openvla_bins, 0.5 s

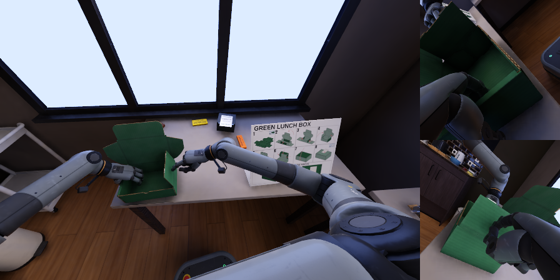R -107 139 642, -40 68 61, -92 -31 -25, 0, tips 35 77 95, 29 107 121, 6 40 65, -13 38 59. L -377 207 675, -6 63 78, -98 11 -17, 47, tips 17 -15 124, 27 -79 124, 6 -79 125, -15 -78 121. Base. Head -14 46. Camera 1428, 0 -70 -72

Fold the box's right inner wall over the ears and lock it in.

122 127 127 130 125 124 0 128 128 128 129 129 127 128 128 128 128 128 128 128 128 128 128 128 128 149 128 128 128 128 129 129 128 128 128 128 128 128 128 128 128 128 128
